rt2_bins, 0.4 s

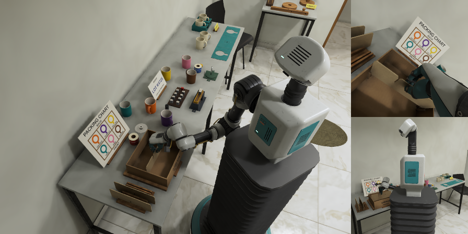R 373 -365 120, 4 -4 -100, 67 -74 6, 0, tips 15 41 124, 23 54 125, 6 54 125, -10 43 56, -22 41 51. Base. Camera 678 373 1227, -34 -59 -73, -87 49 1

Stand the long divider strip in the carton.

0 128 128 120 128 128 128 255 128 128 128 128 128 128 128 128 128 128 128 128 128 128 128 128 128 128
